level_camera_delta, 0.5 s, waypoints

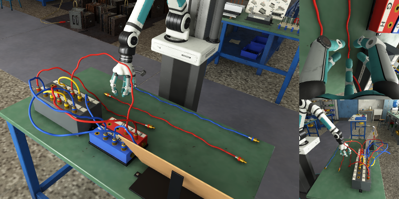R -93 679 1027, -10 95 -29, -98 -14 -13, 41, tips 0 -29 146, 27 -9 147, 17 23 147, -17 23 147, -28 -9 147. Base. Camera 798, 4 57 82, 100 -6 0

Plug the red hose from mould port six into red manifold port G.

R614536404520549470501t500500500i500500500m500500500r500499500l500500500 B500500500
